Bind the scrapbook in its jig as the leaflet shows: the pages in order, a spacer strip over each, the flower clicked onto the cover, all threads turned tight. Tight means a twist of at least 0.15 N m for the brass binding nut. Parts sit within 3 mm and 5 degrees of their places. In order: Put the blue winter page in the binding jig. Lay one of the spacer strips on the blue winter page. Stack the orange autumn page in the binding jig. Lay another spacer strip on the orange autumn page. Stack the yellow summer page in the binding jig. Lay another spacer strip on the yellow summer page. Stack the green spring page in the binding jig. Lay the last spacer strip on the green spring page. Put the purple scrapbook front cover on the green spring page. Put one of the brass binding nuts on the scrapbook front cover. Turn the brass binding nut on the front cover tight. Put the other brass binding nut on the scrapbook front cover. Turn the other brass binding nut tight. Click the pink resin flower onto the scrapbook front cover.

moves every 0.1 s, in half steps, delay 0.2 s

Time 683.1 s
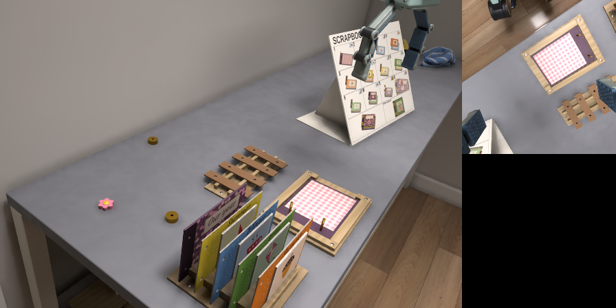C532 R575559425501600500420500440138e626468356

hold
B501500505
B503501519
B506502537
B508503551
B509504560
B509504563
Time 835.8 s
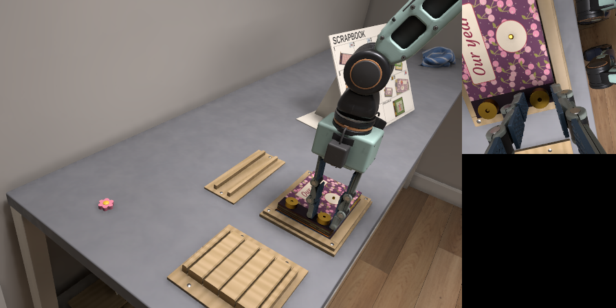C532 R557618395501600500592499462034e601476373

R500500500499390502500
R500500500500392500500
R500502500500394500500
R500500500500408500500
R500500500500430500466
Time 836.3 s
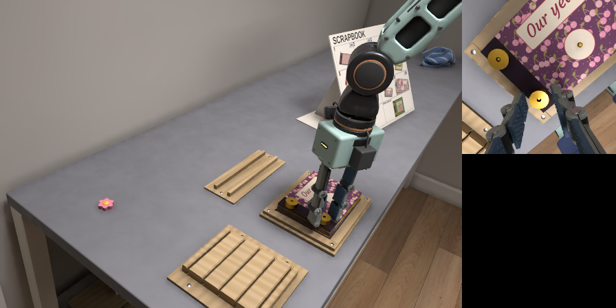C532 R556619395501600500580500561034e604477379

R500500500500462500500
hold
hold
hold
hold
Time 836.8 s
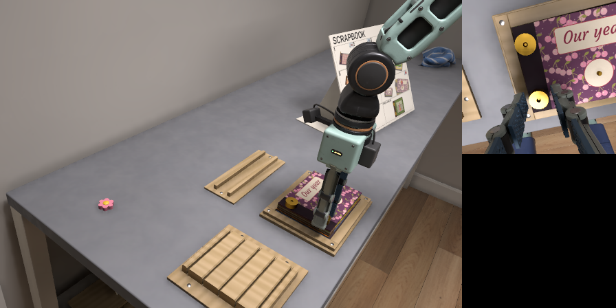C532 R557618395501600500555500584035e606477381

hold
hold
hold
hold
R500500500500504500500
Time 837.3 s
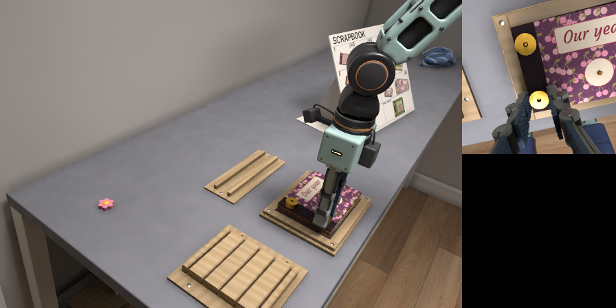C532 R557619395501600500555500583024e606477381

R500500500500528500500
R500500500500558500500
R500500500500586500500
R500500500500604500500
R500500500500610500500
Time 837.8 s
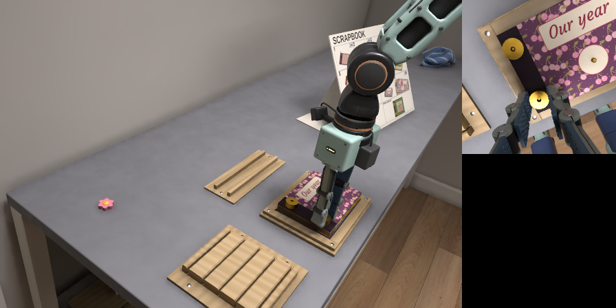C532 R557619395501600500578500563024e605477379

R500500500500610500500
R498500499500614500500
R498500499500614500500
R498500499500612500500
R498500499500612500500
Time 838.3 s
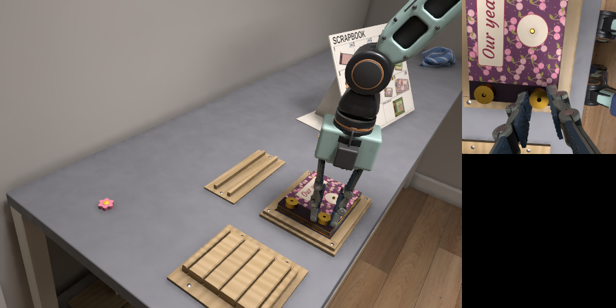C532 R557619395500600500588500453024e600476372

R498500499500612500500
R498500499500614500500
R498500501500612500500
R498500501498612499500
R498500501498614499500
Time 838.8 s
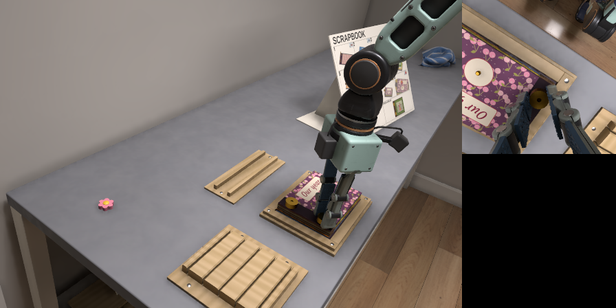C532 R557619395500600500500500400024e596475367

R498500501500614500500
R498500501500612500500
R498500501500612500500
R498500501501612498500
R498500501501612498500
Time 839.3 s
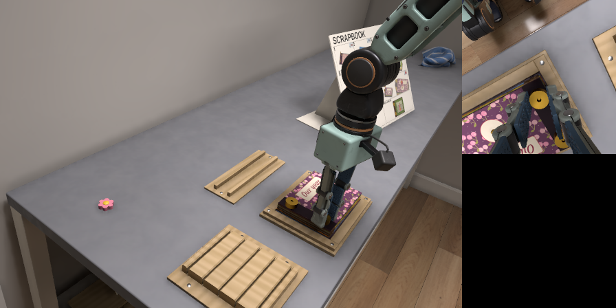C532 R557619395500600499418500443024e593475363

R499502502502610501500
R499502502502612501500
R499500502500614500500e477508471
R499500502500612500500
R500502500501612498500
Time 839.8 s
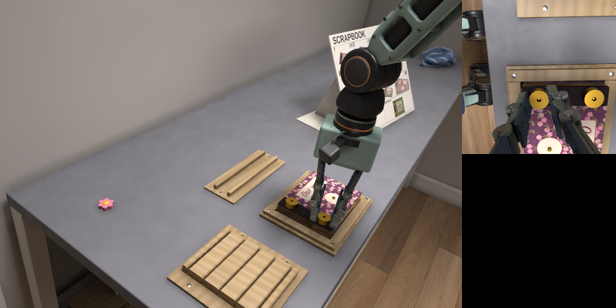C532 R557619395500600499411500546024e589476357

R500502500501612498500
R500502500501612498500
R500502500501612498500
R500502500501612498500
R500502500500610500500
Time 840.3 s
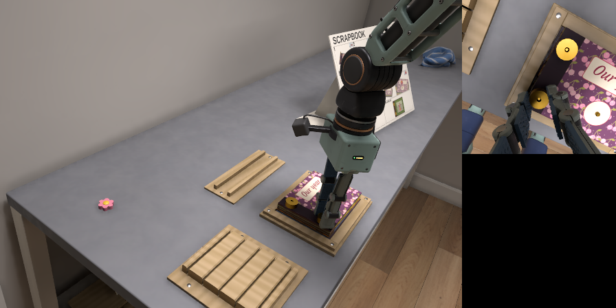C532 R557619395500600500498500600024e583479349

R500502500500594500500
R500502500500570500500
R498502499500540500500
hold
hold
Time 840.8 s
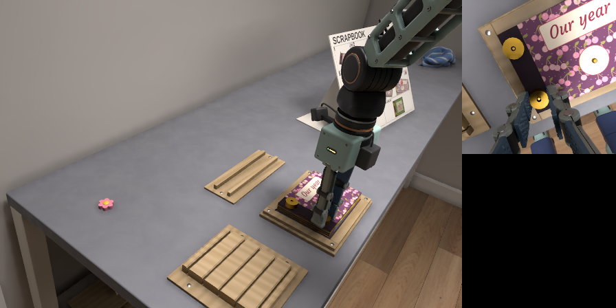C532 R557619395500600500574500567024e577482341

R500502500500498500510
hold
hold
hold
R500500500500496500500
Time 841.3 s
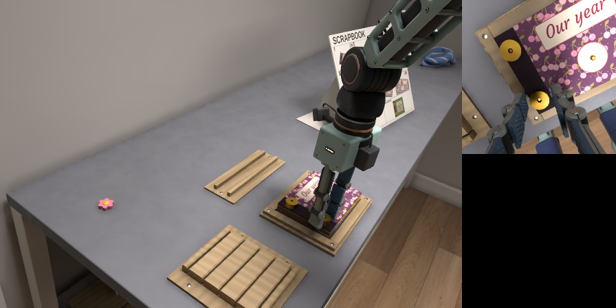C532 R556619395500600500576500565034e577483341

R500500500500472500500
R500498500500442500500
R500498500500414500500
R500500500500396500500
R499500502500390500500
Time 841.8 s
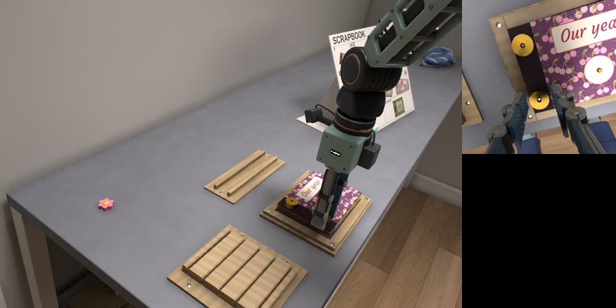C532 R557619395500600500552500585034e578481343

R500500500500388500500
R500500500500386500500
R500498500500388500500
R500498500500390500500
R500500500500388500500
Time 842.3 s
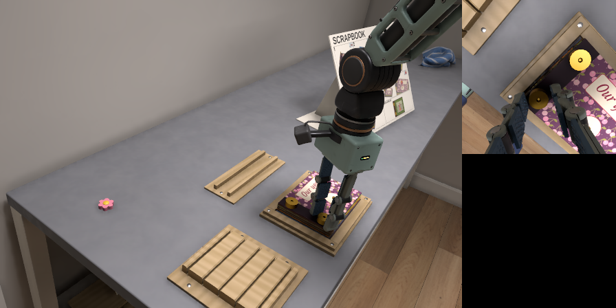C532 R557619395501600500451500587034e584478351

R500502500498388499500
R500500500498386501500
R500498500499388502500
R500498500500388500500
R500500500500388500500
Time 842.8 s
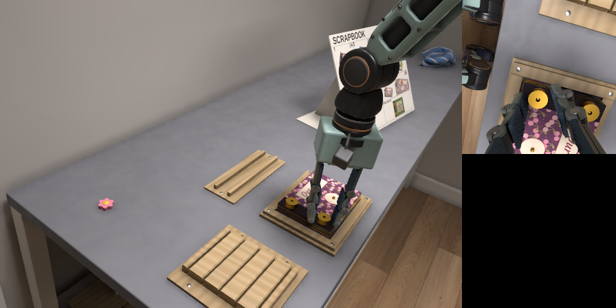C532 R556619395500600499400500497034e590476358

R500500500500390500500
R502500501500390500500
R500500500500388500500
R500500500500386500500
R500500500500388500500
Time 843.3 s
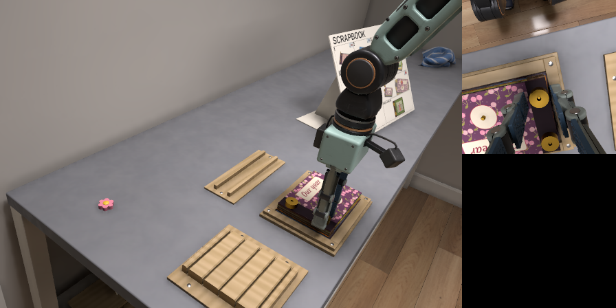C532 R557619395501600500454500411034e594475364

R500500500500388500500
R500500500498388499500
R501500498498388499500
R500500500499386502500
R500500500499388502500
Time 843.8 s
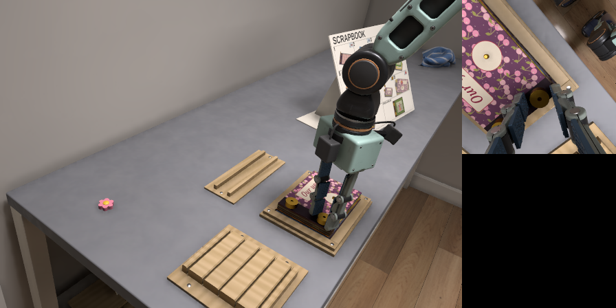C532 R557619395501600500557499418034e598475370

R500500500500390500500
R500500500500388500500
R500500500500388500500
R500500500499386502500e512504518
R500500500499390502500
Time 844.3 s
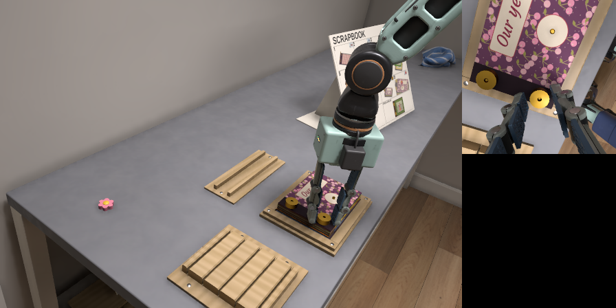C532 R557619395501600500598499522034e603476377

R500500500500408500500
R502500501500428500466
R500500500500460500500
hold
hold
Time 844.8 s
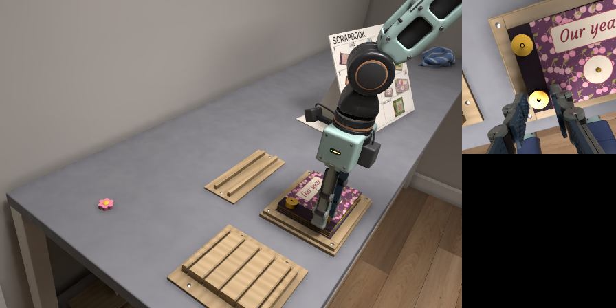C532 R557619395501600500557500582027e605477381

hold
hold
R500500500500504500500
R500500500500528500500
R500502500500558500500
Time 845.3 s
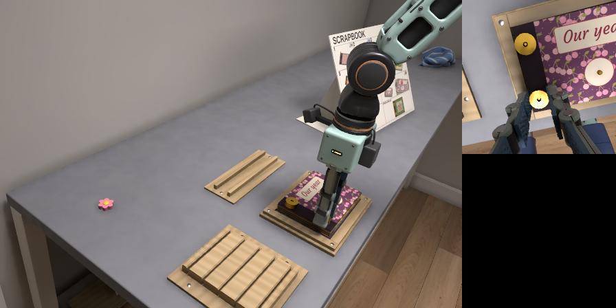C532 R557619395501600500556500583024e606477381

R500502500500586500500
R500502500500604500500
R500502500500610500500
R498502499500612500500
R498502499500612500500
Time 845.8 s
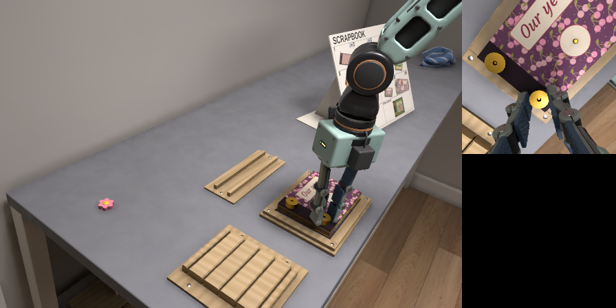C532 R557619395500600500597500526024e603476377

R498502499500614500500
R498502499501614498500
R498502499501612498500
R498502499500612500500
R498502499500612500500
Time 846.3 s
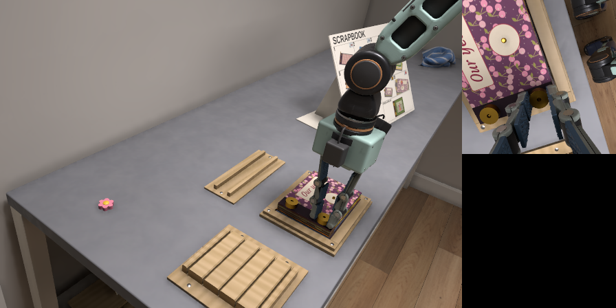C532 R557619395501600500569499427024e599475371

R498502499500612500500
R498502501500612500500
R498502501500614500500
R498502501500612500500
R498502501500612500500
